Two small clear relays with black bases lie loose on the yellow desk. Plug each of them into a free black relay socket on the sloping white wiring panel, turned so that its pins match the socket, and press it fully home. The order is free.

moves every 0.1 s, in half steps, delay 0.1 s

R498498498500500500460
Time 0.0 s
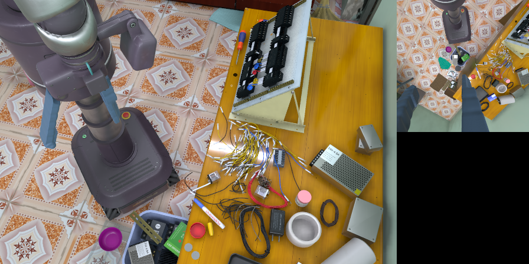C561 R452653348499600501586500552116e420537380

R502504498500502500460
R506512501500506498460
R516526502500514498460
R526542504501522496460
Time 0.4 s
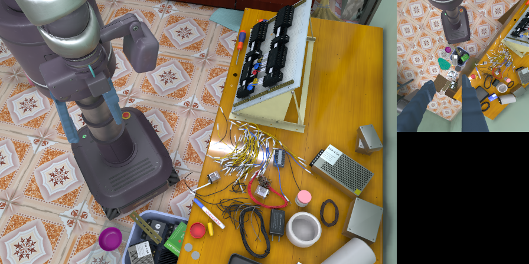C561 R454656348500600501588500547057e422539379

R534558505501528496477
R538568506501534494500
R544572504499538492500
R544572506499538492500
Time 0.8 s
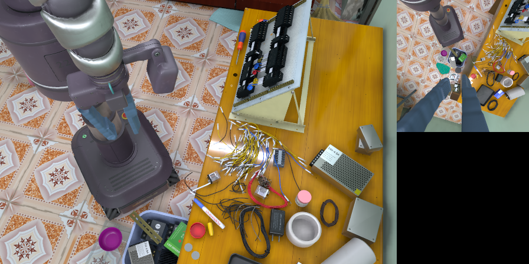C561 R463670350503600501597497524034e432547376

R544574506499536492500
R543572508499536492500
R543572508501538492500
R543574508501538492500
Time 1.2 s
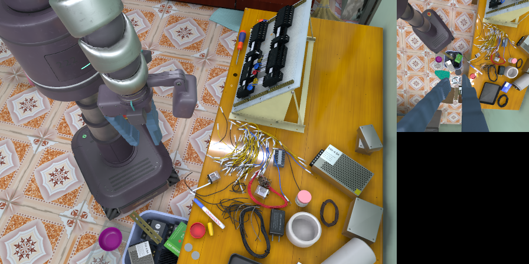C561 R473686352507600500600493497034e443559373

R542572506499536494500
R543574508499538494500
R543574508499538492500
R541572508499538492500
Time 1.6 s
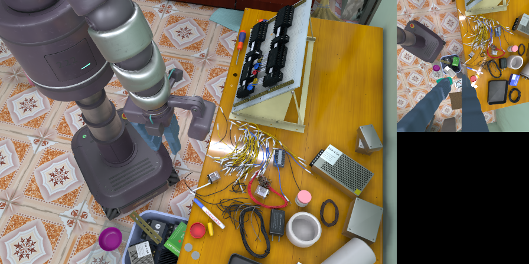C561 R483702353510599498595490469034e454571372

R541574508499536492500
R544572506499536492500
R543574508499538492500
R541572508499538492500
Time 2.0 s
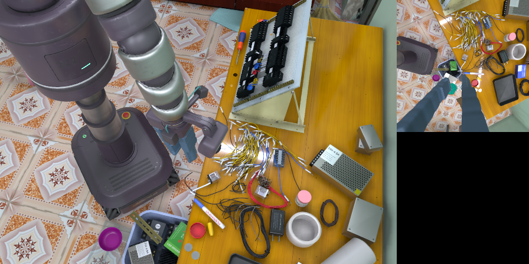C561 R491717355512599496584488447035e462582372

R542572504499538492500
R538572504499536492500
R530576504499536492500
R520578501499538492500
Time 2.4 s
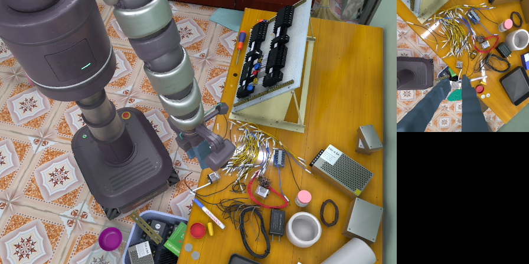C561 R500733357514599493566485427035e472597375

R515574496499536492500
R507566497499530494500
R503550496499522494500
R499536496499516496500
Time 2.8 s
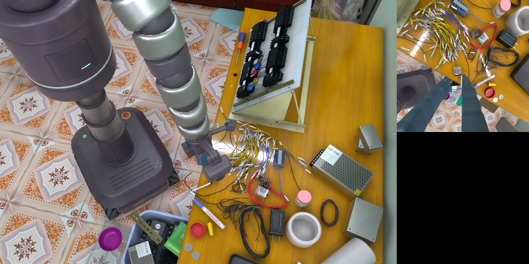C561 R502750356516598489544483412035e477616376

R501514496498508498500
R500504500
R500500502500500498500
hold
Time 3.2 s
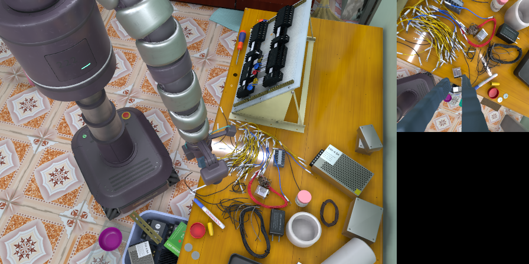C561 R503752356516598487541482411034e477618376

hold
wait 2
R496496499
R494496499
R494496501
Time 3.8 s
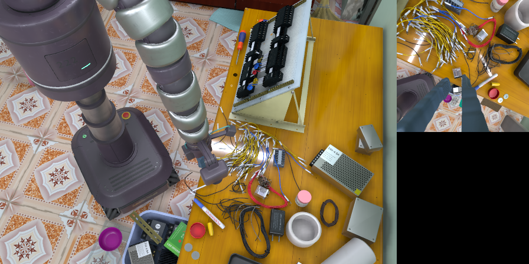C561 R503752356517598487541482410034e477618376

hold
hold
hold
R500504498
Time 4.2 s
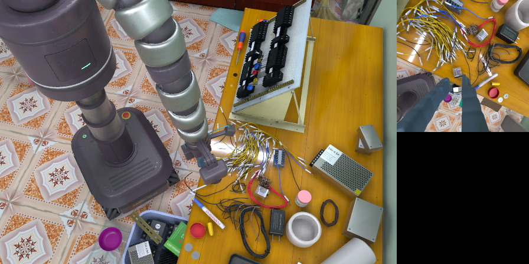C561 R503752356517598488541482410034e477618376

R506510501500498500500
R514522504500496500500
R519530505500494500500
R518532501
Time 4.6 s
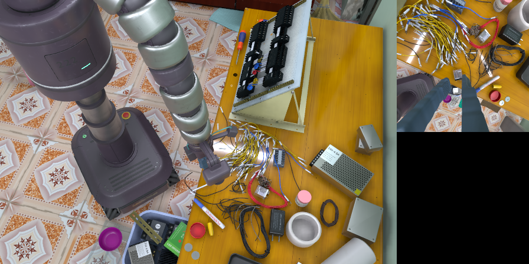C561 R505757357516598488543482412035e478623377

R514528498498496498500
R510524497
R507522497
R503518496500494500500
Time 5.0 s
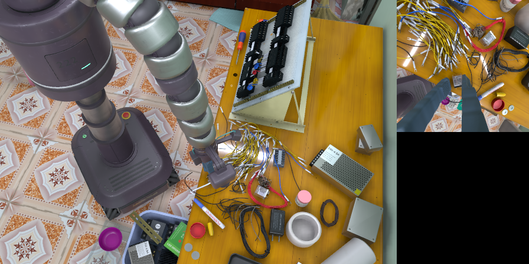C561 R507763356516598488545482412034e479630376

R502510498498486502500
R504504501496476501500
R504500503493470503500
R501498504493466503500
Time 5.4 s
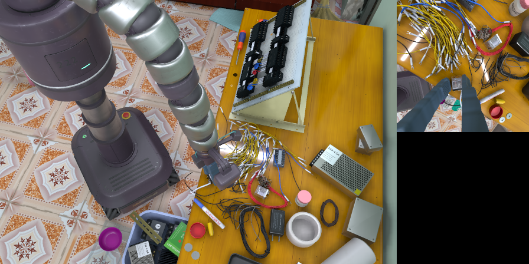C561 R509765356516598488559480421034e479632376

R503498507493464503500
R503498505495464503500
R503500505495464505500
R503498505493464505500
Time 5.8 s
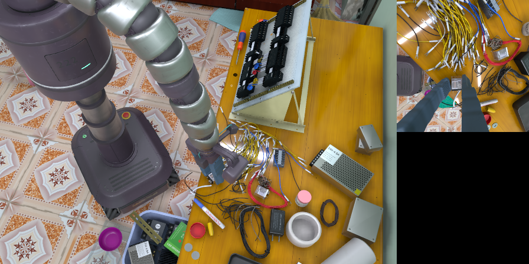C561 R509765357516598488578480441035e479632377

R503498507493464503500
R501498506495466503500
R501498506495466503500
R501498506495466503500
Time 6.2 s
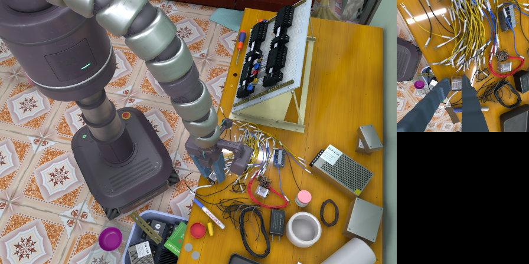C561 R510765359516598487592480465035e478633378

R501498508495466503500e487508506
R499498508493464503500e485506504
R499498508493464503500e488506500
R497496504495466503500e490502501
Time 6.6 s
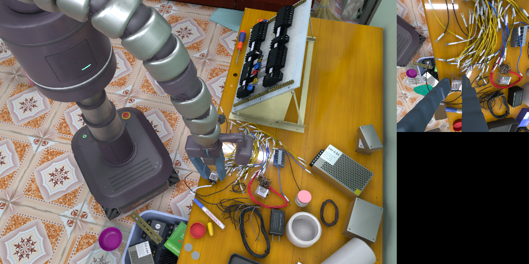C561 R511765360517598487598482491035e476633379

R497500508495466505500
R497498506495466505500
R497500508495468503500
R497498504498476502500
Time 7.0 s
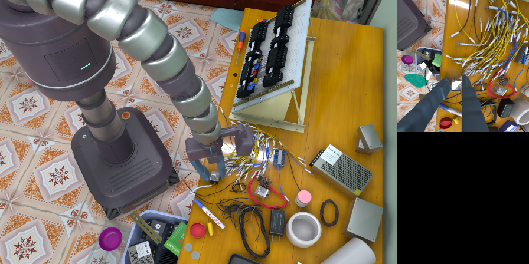C561 R510765362516598487598486517035e474634379

R498498502498486502500
hold
R500496500500498500500
hold
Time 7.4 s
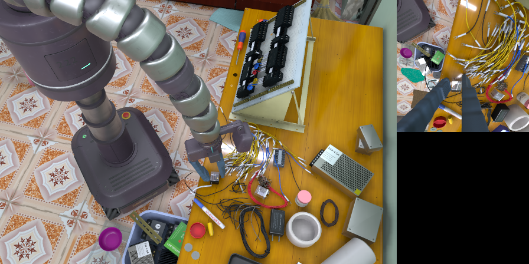C561 R510765362516598488596487524035e473634379

hold
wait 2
R500498498
hold
hold
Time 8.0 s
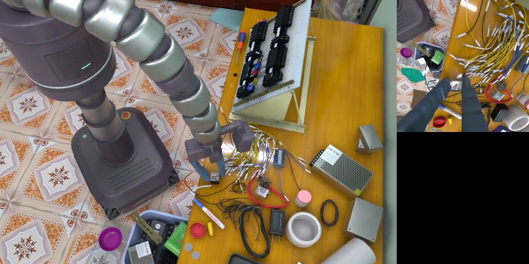C561 R510765362516598488596487524035e473634379

hold
R499498496496504499506
R498496498492508499500
R497496504490514501500
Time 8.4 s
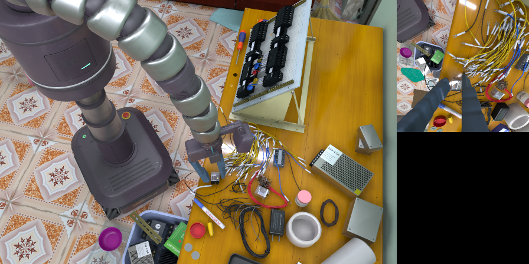C561 R511765361516598486597487522041e474634379

R495498503486516500500
R498498498482518499500e492518539
R497496495480524499500
R496496497476526500500e494532542
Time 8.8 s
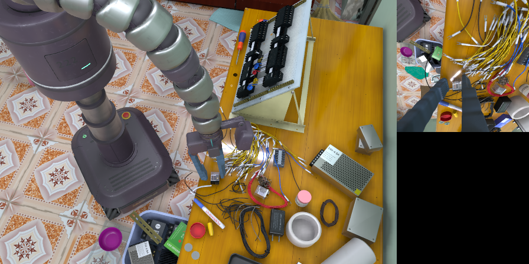C561 R510765361513595471599489509041e476636389

R501492494474524500500e507530546
R501494494471520502500e517534549
R497496493467514507500
R497496493464508511500
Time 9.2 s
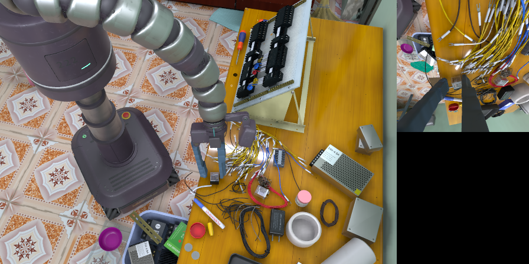C561 R510764360507588453600491497041e477641396

R497498495466504513500
R495498495468502513500
R497496495476502511500
R494498497485500506500
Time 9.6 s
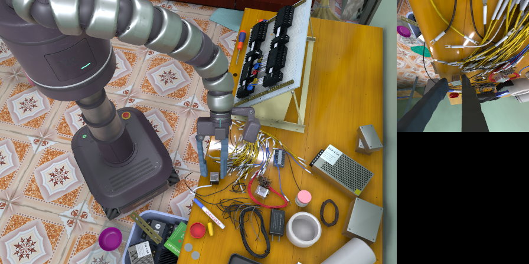C561 R511764359498576435600498495041e481653405

R494498497492500503500
Re532494527
Re531490521
hold
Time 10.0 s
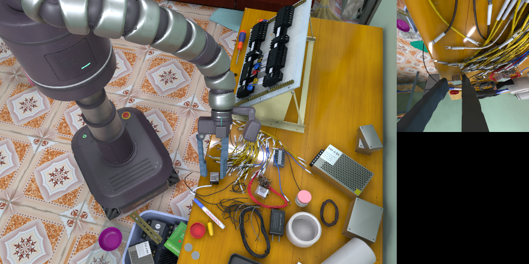C561 R510764358497572431600500495041e483656408

hold
hold
R498496500500500500460
hold
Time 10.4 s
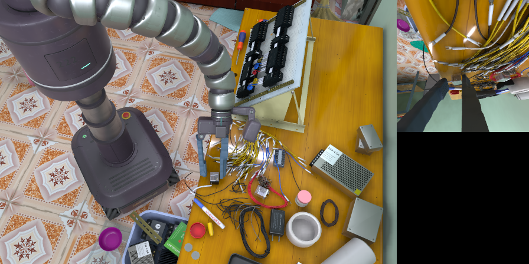C561 R510763359497572431600500495040e486654410

hold
hold
hold
R498494498
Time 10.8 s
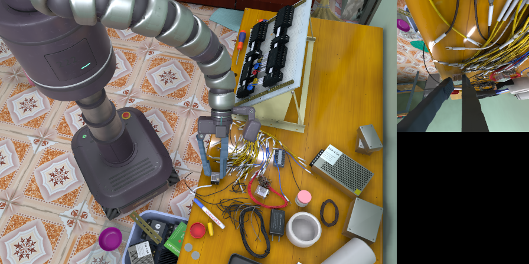C561 R510763359497572431600500495026e486654411

R498486498
R498470500
R497458504499498504500
R494452511499494508500
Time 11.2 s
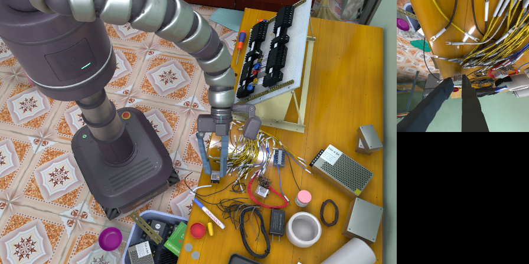C561 R510758359497572430600501496026e487648412

R493452521498490512500
R489456531495484518500e533456567
R484466538495480523500e531468575
R483466544492478527500e516480571
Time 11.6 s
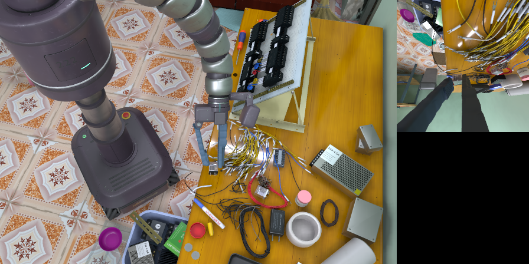C561 R508749365498569428599512508026e490638423

R481476546494478529500e507492562
R483478544494476529500e511494564
R487480545494476529500e516492573
R487480547494476527500
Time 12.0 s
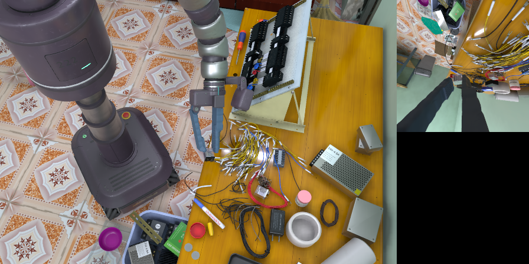C561 R505744373497566425592530523026e491636434

R487482547494476527500
R490482543494476527500
R491482545494476529500
R492484543494476527500
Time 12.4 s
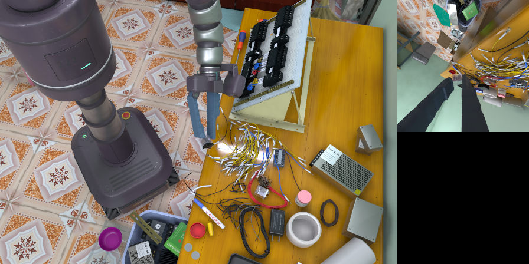C561 R502740384499561421576552539026e491634451

R494484542494476527500
R494486542494476527500
R494486540494476527500
R494486540494474527500
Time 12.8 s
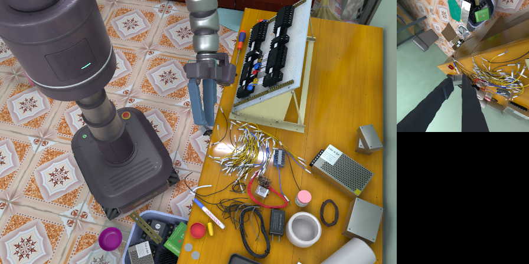C561 R501737393502558419556567549026e489634463

R496488540494474527500
R496490540492476527500
R500492538494476525500
R502492541494476525500
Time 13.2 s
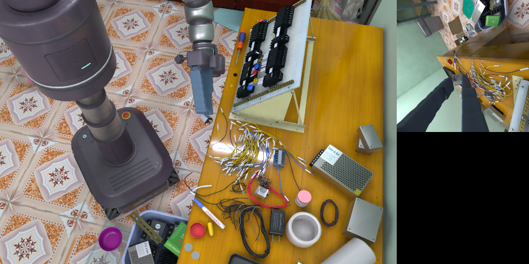C561 R501735402507555417530579554026e485634474

R502492539494476527500
R502494539494476527500
R504496539494476527500
R505496537494476525500
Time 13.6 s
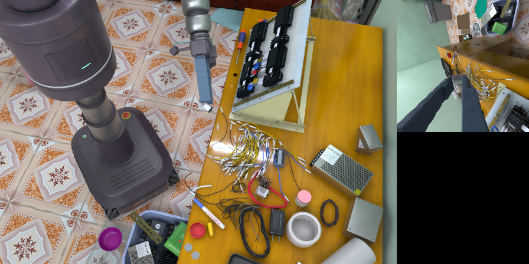C561 R502734411511553416504585553026e482635482

R507496537494474525500
R507496535494474525500
R509498538494476527500
R509500538494476527500
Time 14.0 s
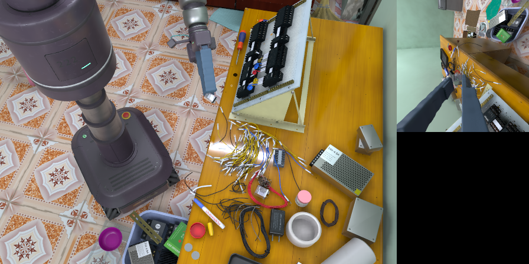C561 R503734420517552416476585547026e479635489

R511502536494476525500
R513502536494474525500
R513502536496474528500
R513504536496474526500
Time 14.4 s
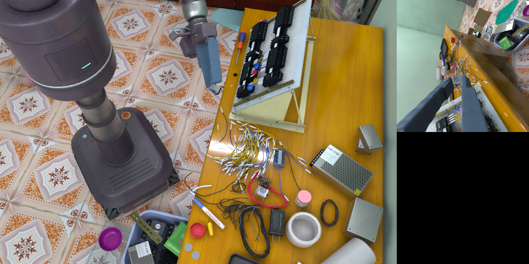C561 R506735428522552417452579537026e478636494

R515506537494474525500
R517510535495476523500
R522514531497480520500
R526518526498484516500
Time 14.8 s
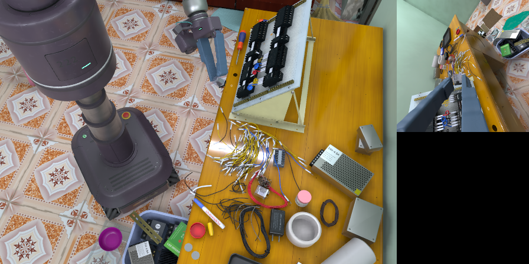C561 R510737436526553419433570524026e477638498

R530522517499490510500
R533522509
R529520506502498500500
R518516501
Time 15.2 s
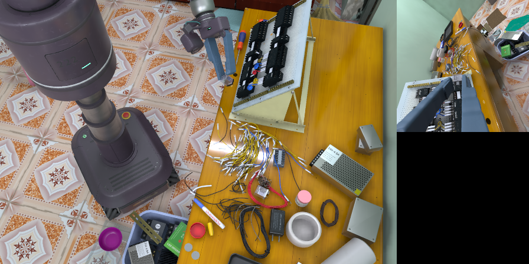C561 R517742439526553420428567521026e482643495

R510508497
R506500499
hold
hold
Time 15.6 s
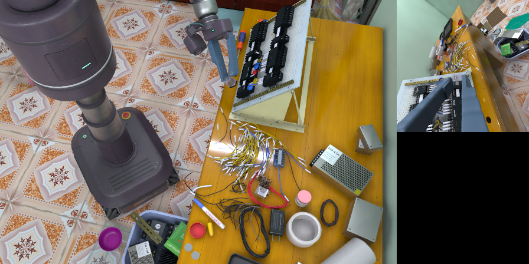C561 R518743439527554420428567520026e483645494

hold
R505500497
R511502496
R519506495500502498500
R523508493
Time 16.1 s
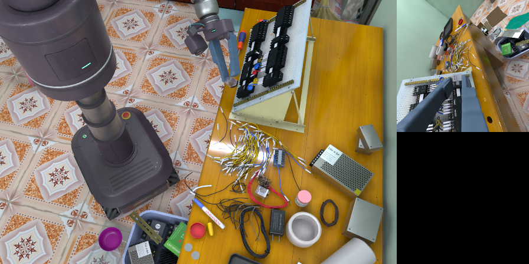C561 R520744439527554420428567520026e484646493

R524508491
R520508491502500498500
R515508492
R509508491
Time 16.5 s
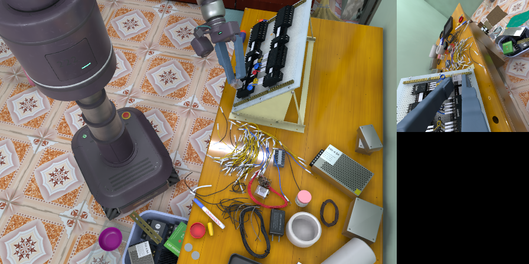C561 R525746438526553420429567522026e487649490

R509506493
R513508492
R514510490502498500500e510512501
R516510490
